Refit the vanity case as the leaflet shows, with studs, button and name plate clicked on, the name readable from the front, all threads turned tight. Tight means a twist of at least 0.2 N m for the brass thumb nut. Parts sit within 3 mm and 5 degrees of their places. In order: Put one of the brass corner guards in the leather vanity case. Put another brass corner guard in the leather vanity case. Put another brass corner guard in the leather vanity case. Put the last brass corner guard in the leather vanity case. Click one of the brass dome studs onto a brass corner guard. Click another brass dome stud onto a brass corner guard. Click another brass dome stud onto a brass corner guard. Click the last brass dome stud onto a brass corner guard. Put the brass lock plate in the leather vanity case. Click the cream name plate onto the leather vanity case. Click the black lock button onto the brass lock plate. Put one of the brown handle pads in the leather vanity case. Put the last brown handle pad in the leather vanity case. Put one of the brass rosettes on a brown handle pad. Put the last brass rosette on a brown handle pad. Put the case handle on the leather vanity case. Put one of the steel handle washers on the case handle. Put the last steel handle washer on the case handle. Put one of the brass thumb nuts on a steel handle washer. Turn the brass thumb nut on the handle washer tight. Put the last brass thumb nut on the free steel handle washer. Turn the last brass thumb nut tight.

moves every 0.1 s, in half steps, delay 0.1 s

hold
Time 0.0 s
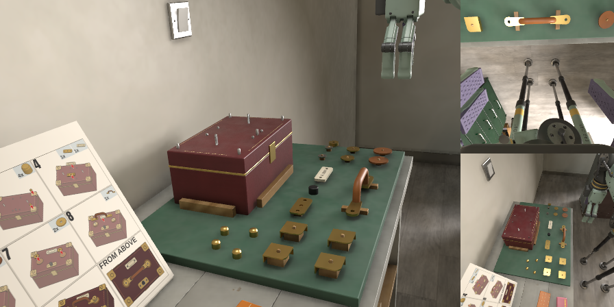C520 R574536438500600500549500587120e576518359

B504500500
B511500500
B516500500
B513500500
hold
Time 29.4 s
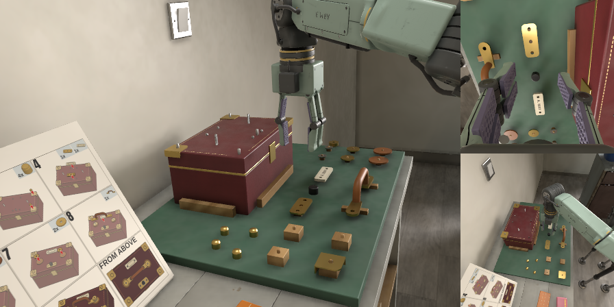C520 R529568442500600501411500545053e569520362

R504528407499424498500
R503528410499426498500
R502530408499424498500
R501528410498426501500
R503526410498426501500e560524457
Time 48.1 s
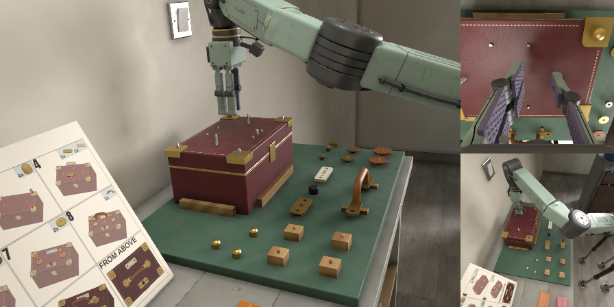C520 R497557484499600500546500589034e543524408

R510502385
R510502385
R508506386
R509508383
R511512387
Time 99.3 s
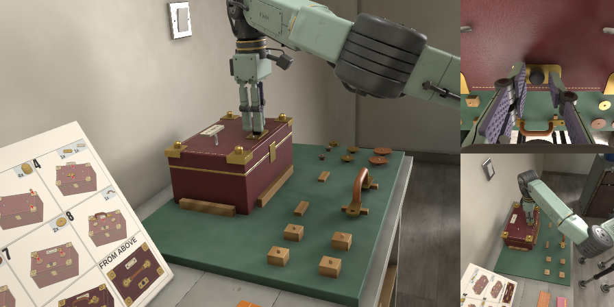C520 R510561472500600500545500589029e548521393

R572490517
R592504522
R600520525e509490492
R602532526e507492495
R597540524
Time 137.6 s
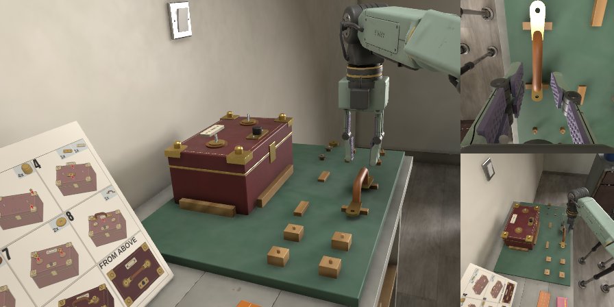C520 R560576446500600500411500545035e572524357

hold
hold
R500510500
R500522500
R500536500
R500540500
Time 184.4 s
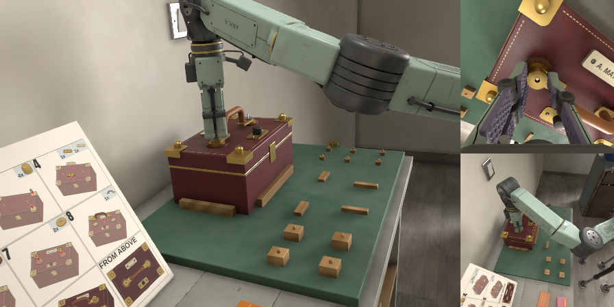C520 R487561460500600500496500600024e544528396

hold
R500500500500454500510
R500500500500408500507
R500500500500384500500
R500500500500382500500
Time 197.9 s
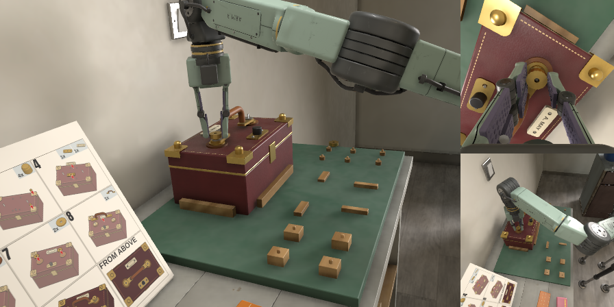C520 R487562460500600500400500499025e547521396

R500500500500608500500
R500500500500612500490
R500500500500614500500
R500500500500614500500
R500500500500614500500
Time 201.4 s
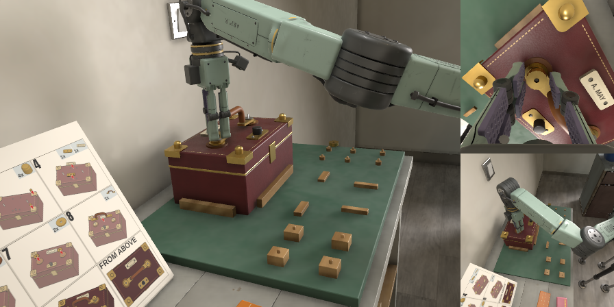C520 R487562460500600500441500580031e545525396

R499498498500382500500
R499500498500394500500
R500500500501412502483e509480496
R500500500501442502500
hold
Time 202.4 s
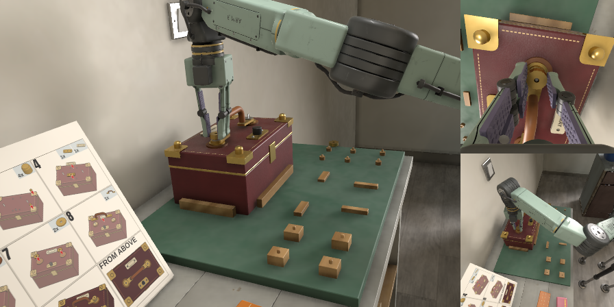C520 R487562460500600500414500551024e546524396

R500500500500526500500
R500500500500506500500
hold
hold
R500500500500544500500
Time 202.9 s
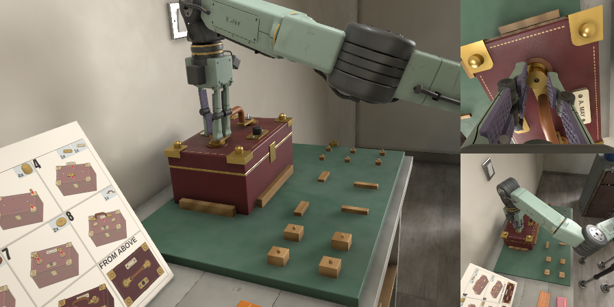C520 R487562460500600500426500568024e546524396

R500500500500588500500
R500500500500612500500
R500500500500606500500
R500500500500568500500
R500500500500528500500
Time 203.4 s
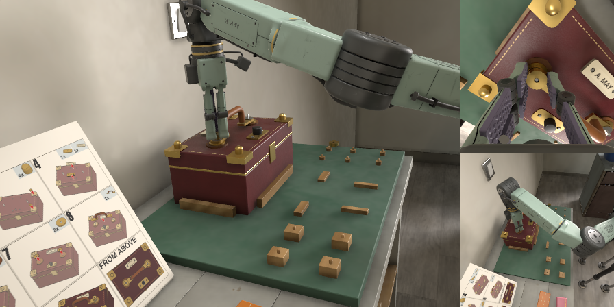C520 R487562460500600500492500600024e545527396

hold
hold
R500500500500458500510
R500500500500412500507
R500500500500386500500
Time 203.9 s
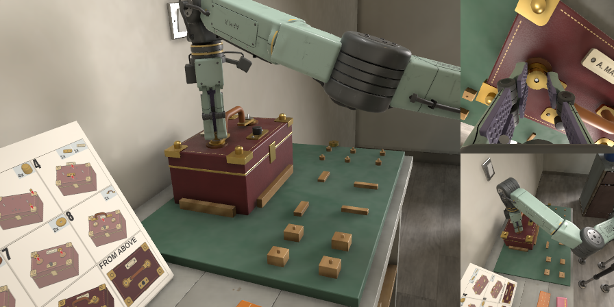C520 R487562460500600500477500597027e545526396

R500500500500382500500
R500498500500380500500
R499500498500384500500
R499500498500396500500
R500500500500414500483
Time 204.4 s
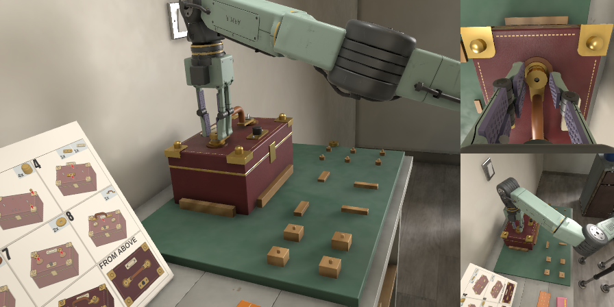C520 R487562460500600500405500530031e546522396

R500500500500442500500
hold
R500500500500532500500
R500500500500574500500
R500500500500562500500
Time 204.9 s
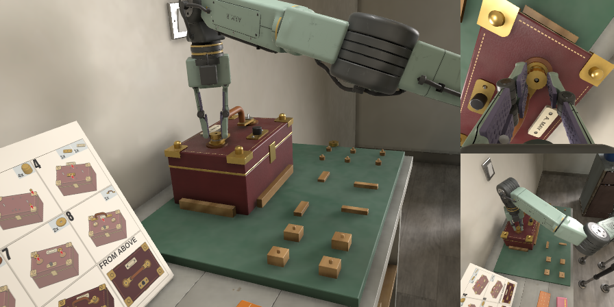C520 R487562460500600500401500513025e546522396

R500500500500528500500
hold
R499500498
R499500498500508500500
R499500498500546500500
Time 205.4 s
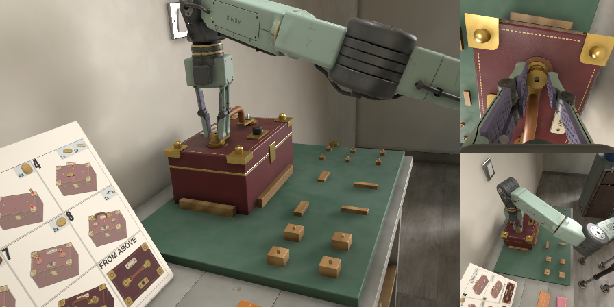C520 R487562460500600500406500533024e546523396

R499500498500586500500
R499500498500608500500
R499500498500608500500
R497500499501572502500
R497500499499532503500
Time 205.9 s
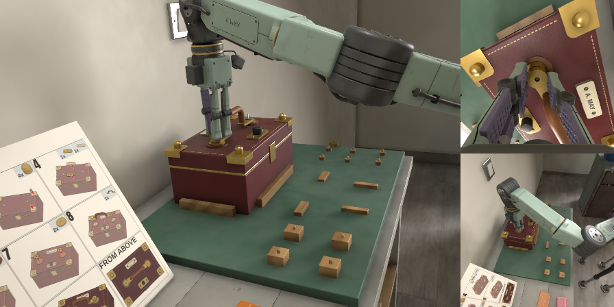C520 R487562460501600500452500588025e545526396

hold
hold
R502500499499502498510
R502500499499502498508
hold
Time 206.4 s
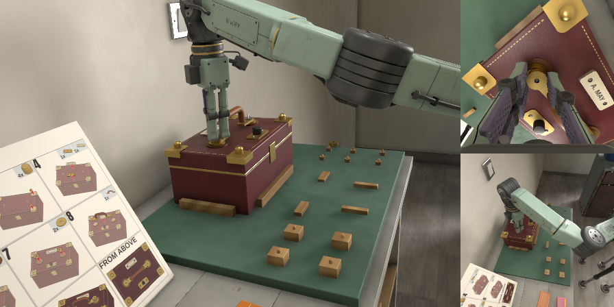C520 R487562460500600500458500591028e545526396

hold
hold
hold
R501488502
R501472502
R507450506
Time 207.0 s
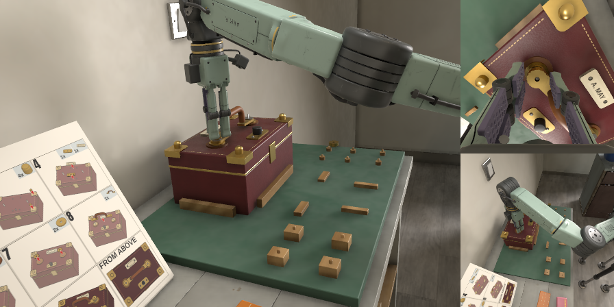C520 R487559460500600500458500591032e545525397

R517438515500500500508
R540446537
R564464558
R580484571
R584496575
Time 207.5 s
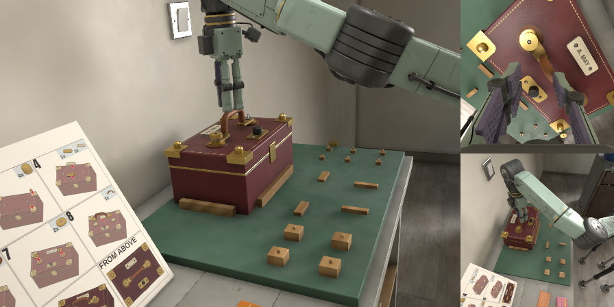C520 R499548471500600500458500591040e547518401

R581504574
R581510574
R582516572
R582524572
R581530572
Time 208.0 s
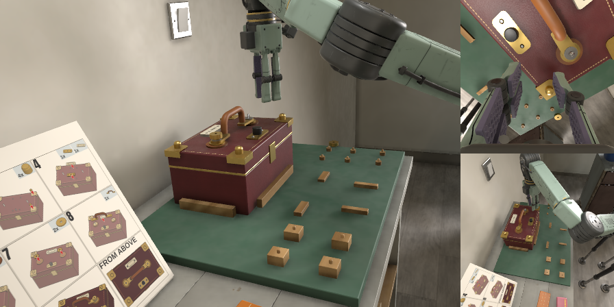C520 R520551490499600499458500591040e546517408

R578534571
R577538569e496500541
R574542567
R574550567
R570556564
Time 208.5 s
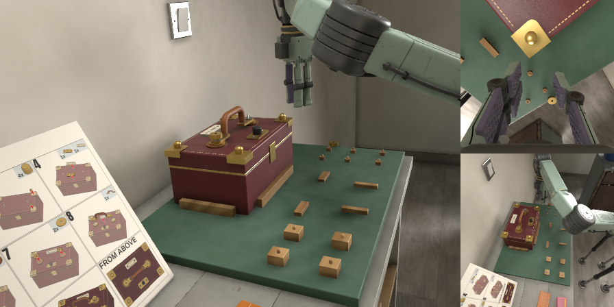C520 R540562508500600499458501591040e544518420

R570562562
R568566558
R565566557
R564564558
R559560553
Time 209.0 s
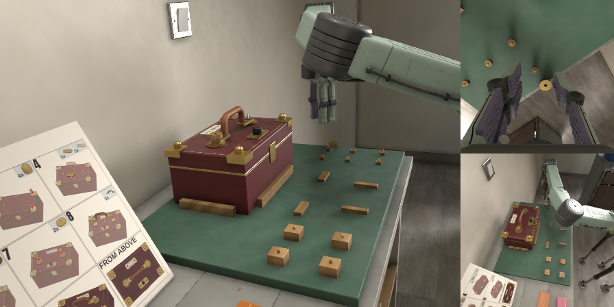C520 R557579523500600499458501591040e543523435

R552554545
R534540529
R518528516
R505518507
R501510502
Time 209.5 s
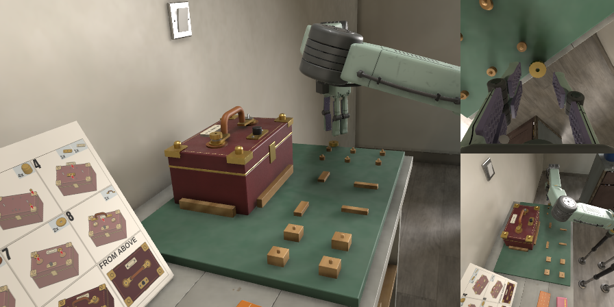C520 R565588530500600499458501591040e543527443

hold
hold
hold
R500506500
R500514500
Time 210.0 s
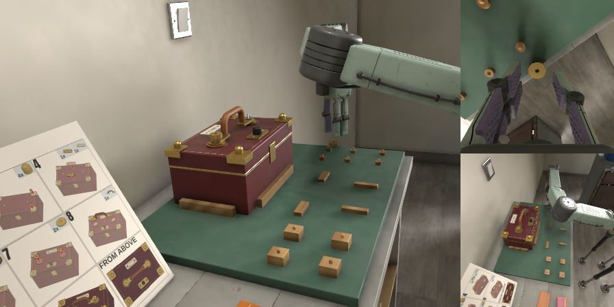C520 R565589530500600500458500591040e543527443

R500526500
R500532500
R500530500
R500520500
R500512500
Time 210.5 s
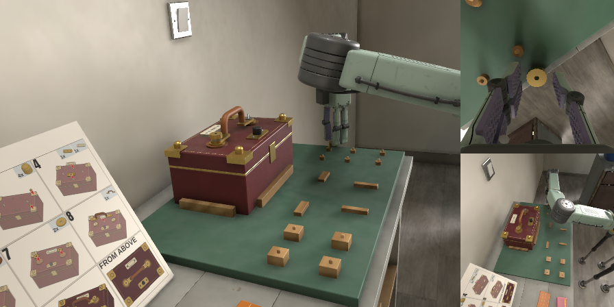C520 R565596530500600500458500591040e542530443

R500504500
hold
R500498500500500500460
hold
hold
hold
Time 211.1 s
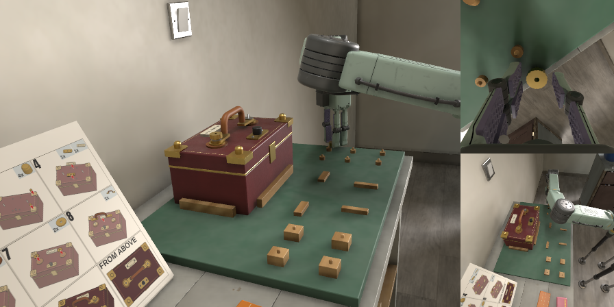C520 R565596530500600500458500591033e542530443

hold
hold
hold
hold
hold
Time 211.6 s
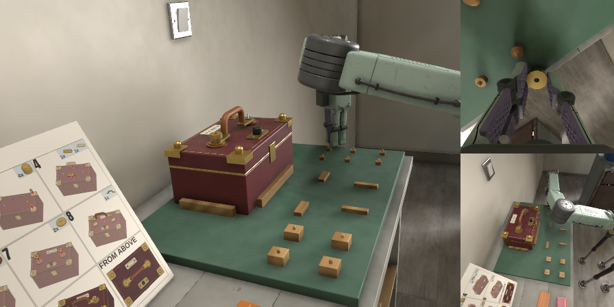C520 R565596530500600500458500591024e542530443

hold
R500488500
R497474499500498500500
R483456490500486500500
R465444480500470500500
R443434468500454500500
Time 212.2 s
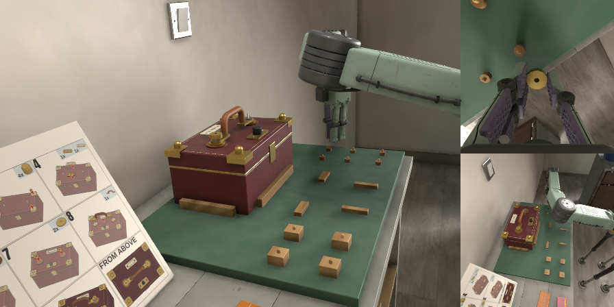C520 R563590529500600500453500588024e543526440

R431432460500442500500e501476450
R424430458500436500500e497490451
R421430457500434500500
R423430457498436501500
R422428455498436501500
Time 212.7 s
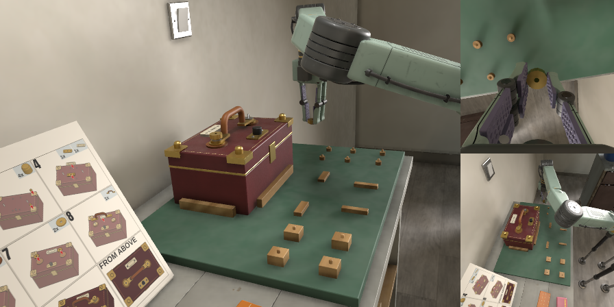C520 R545572519500600500415500552024e543520428

R423434457500436500500
R420438456500434500500
R417446453498430501500e504492479
R414452452499428503500e501500482
R414464452500430500500
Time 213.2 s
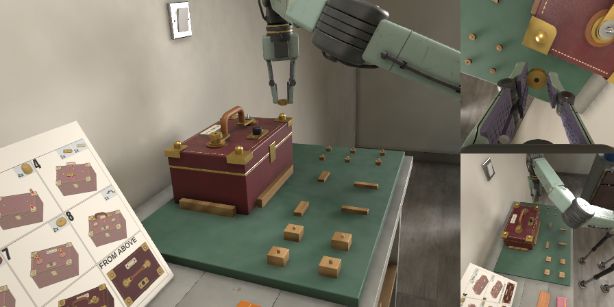C520 R524556507501600500400501494024e545515421

R417468453500432500500
R429490461498442501500
R444516470499454503500
R470532485499474503500
R489532494
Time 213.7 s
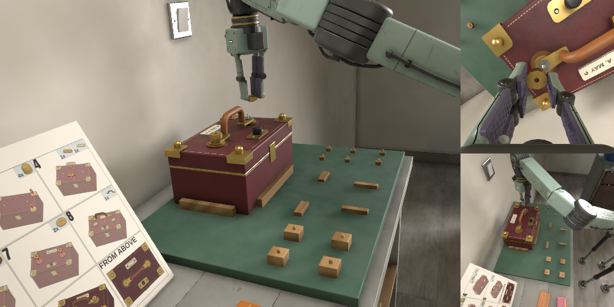C520 R506554497500600500416500446024e546515418

R500522500
R500512500
R500504500
hold
hold
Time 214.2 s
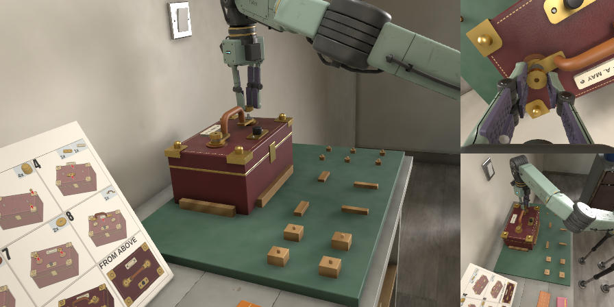C520 R506557496500600500417500445024e545516418

R500502500
R500506500
R500510500
R500512500
R500512500
R500512500
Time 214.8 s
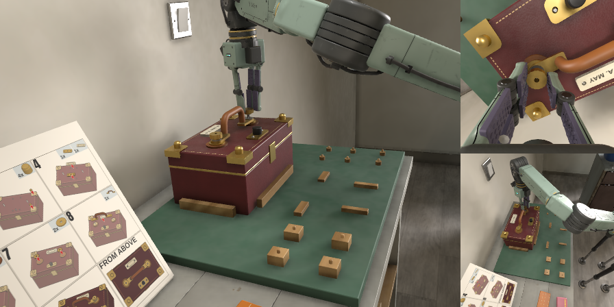C520 R506560496500600500417500445024e545517417

hold
hold
R500502500500544500500
R500502500500588500500
R500502500500612500500
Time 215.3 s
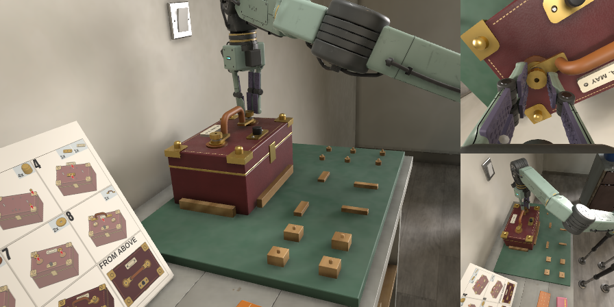C520 R506561496500600500408500462024e544519417

R500502500500616500500
R500502500500614500500
R500502500500614500500
R500502500500614500500
R500502500500608500500
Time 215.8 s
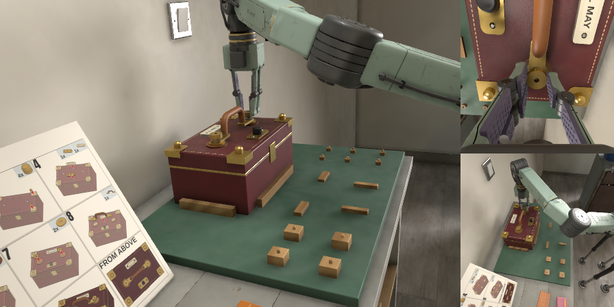C520 R506561497500600500418500557024e542524417

R500502500500570500500
R500502500500522500510
R500502500500460500507
R500500500500414500500
R502498499500390500500
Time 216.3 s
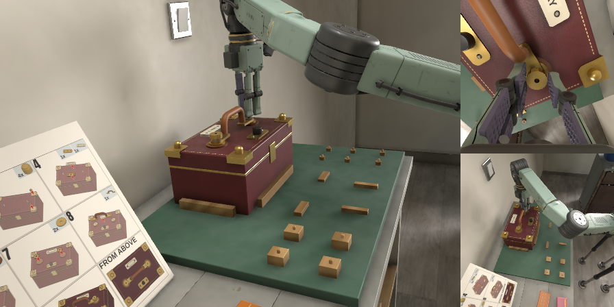C520 R506561497500600500432500573031e542524417

R500498500500382500500
R500500500500380500500
R500500500500382500500
R501500497500396500500
R500500500500410500486
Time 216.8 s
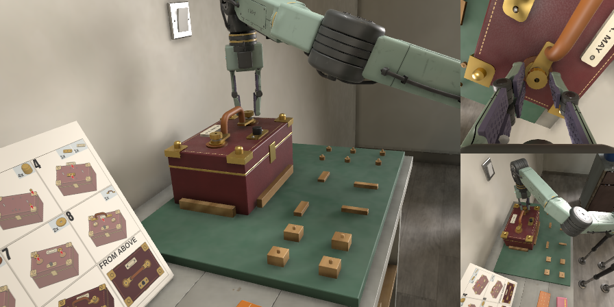C520 R506561497500600500402500479031e544519417

R500500500500442500500
hold
R500500500502532499500
R500500500500582500500
R500500500500608500500
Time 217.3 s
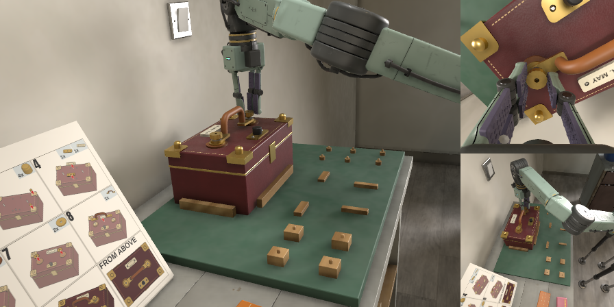C520 R506561497500600500407500462025e544519417

R500500500500612500500
R500500500500614500500
R500500500500612500500
R500500500500612500500
R502500499500606500500
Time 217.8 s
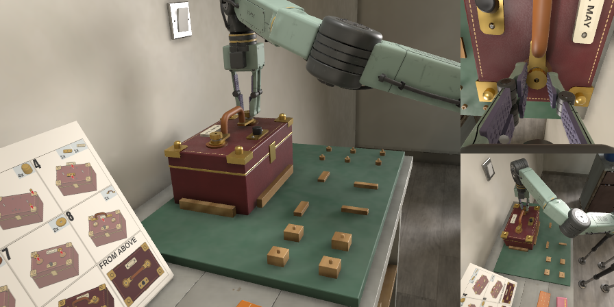C520 R506561497500600500418500557024e542524417

R502500499500570500500
R500500500500522500510
R500500500500460500506
R500500500500414500500
R500500500500388500500
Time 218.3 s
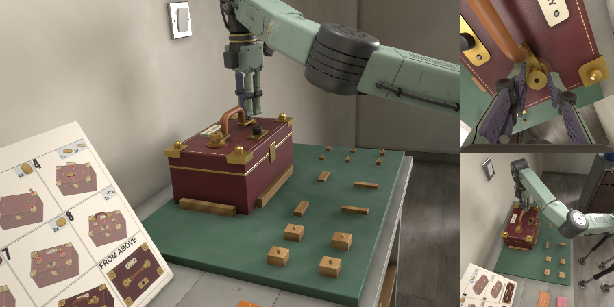C520 R506561497500600500432500573030e542524417

R500500500500380500500
R500500500500382500500
R500500500502382499500
R499498498500392500500
R499500498500412500487
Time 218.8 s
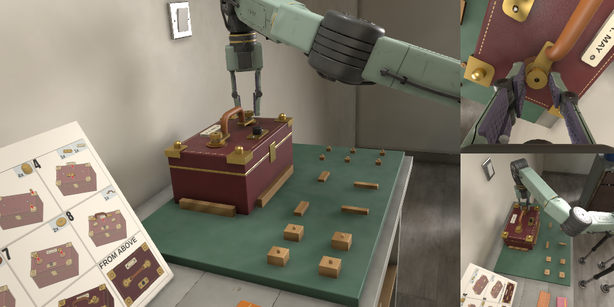C520 R506561497500600500402500480030e544519417

R500500500500440500500
hold
R500500500500532500500
R500500500500582500500
R500500500500610500500
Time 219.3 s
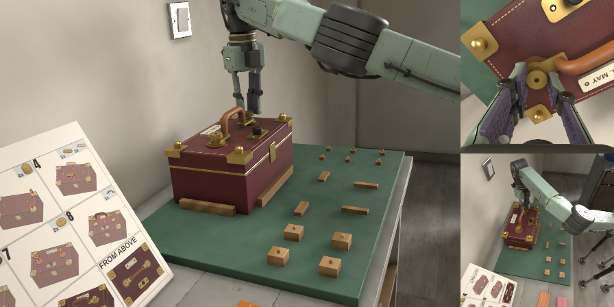C520 R506561497500600500407500462025e544519417

R500500500500614500500
R500500500500614500490
R500500500500614500500
R500500500500610500500
R502500499500604500500
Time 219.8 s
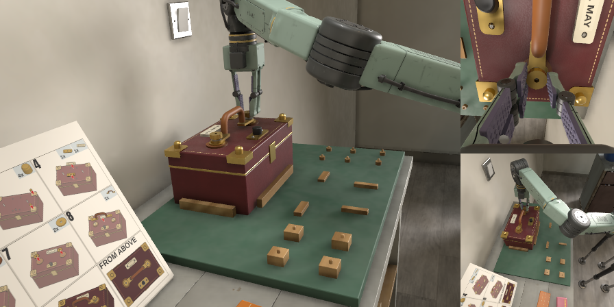C520 R506561497500600500418500557024e542524418

R500500500500570500500
R500500500500522500510
R500500500500460500507
R500500500500414500500
R500500500500388500500
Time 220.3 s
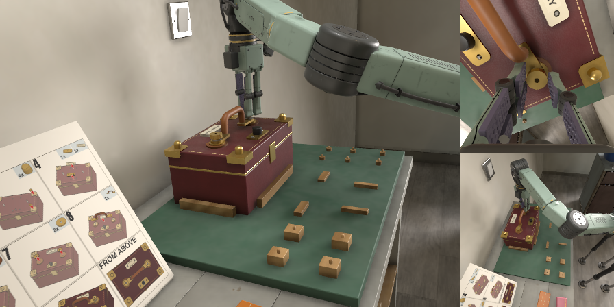C520 R506561497500600500431500572031e542524418

R500500500500384500500
R500500500500382500500
R500500500500384500500
R499498498500394500500
R501498497502410499486
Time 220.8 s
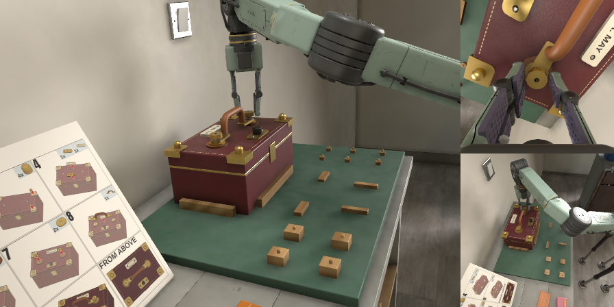C520 R506561497500600499402500479031e544519417

R500500500502442499500
R500500500500476500500
R500500500500534500500
R500500500500582500500
R501500502500610500500
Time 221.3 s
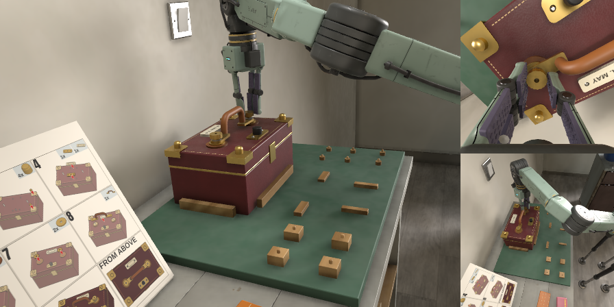C520 R506561496500600500407500462024e543520417

R501500502500614500500
R501500502500614500500
R501500502500614500500
R503500501500612500500
R502500499500608500500
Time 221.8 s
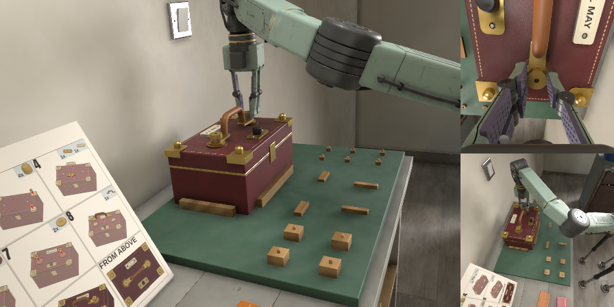C520 R506561497500600500418500557024e542524418

R502500499500570500500
hold
hold
R502500499500500500500
R502500499500492500510
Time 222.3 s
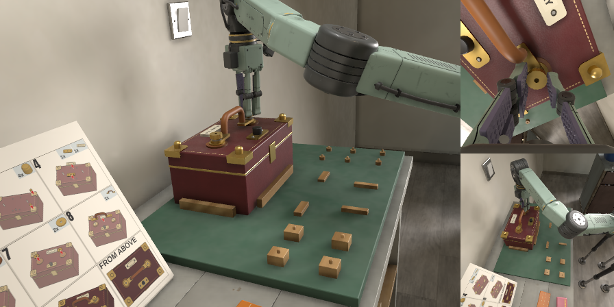C520 R506561497500600500448500585024e541526418

R502500499500456500506
R500500500500414500500
R500500500500388500500
R500500500502380499500
R499500498500380500500
